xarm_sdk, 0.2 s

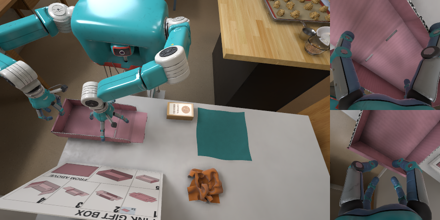R 472 -216 853, 12 2 -99, 98 -15 12, 46, tips 0 -30 123, 30 0 123, 0 29 123, -30 0 123. L 457 9 807, -1 1 -100, 100 4 -1, 126, tips 0 97 107, 81 0 117, 0 -97 108, -82 0 117. Base. Camera 726 267 1488, -47 -1 -88, -13 99 5
right.set_servo_cartesian([471.6, -216.4, 852.8, 173.4, -2.3, 81.4])
right.set_gripper_position(308)
right.move_thumb(0.0, -29.7, 123.3)
right.move_index(29.7, 0.0, 122.9)
right.move_middle(0.0, 29.4, 123.4)
right.move_ring(-29.9, 0.0, 123.1)
left.set_servo_cartesian([456.9, 8.8, 807.0, -179.7, -0.6, 92.3])
left.set_gripper_position(850)
left.move_thumb(0.0, 97.0, 106.6)
left.move_index(81.2, 0.0, 117.3)
left.move_middle(0.0, -96.6, 108.1)
left.move_ring(-81.6, 0.0, 117.0)
base.move(0.0, 0.0, 0.0)

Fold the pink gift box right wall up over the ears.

right.set_servo_cartesian([473.0, -215.1, 852.9, 172.4, -3.4, 73.0])
right.set_gripper_position(310)
right.move_thumb(0.0, -29.3, 123.2)
right.move_index(30.2, 0.0, 122.9)
right.move_middle(0.0, 29.2, 123.3)
right.move_ring(-30.0, 0.0, 123.1)
left.set_servo_cartesian([456.5, 10.4, 802.2, -179.8, -0.7, 92.3])
left.move_thumb(0.0, 93.1, 110.1)
left.move_index(81.2, 0.0, 117.4)
left.move_middle(0.0, -92.5, 111.1)
left.move_ring(-81.2, 0.0, 117.2)
base.move(0.2, 0.0, 0.0)
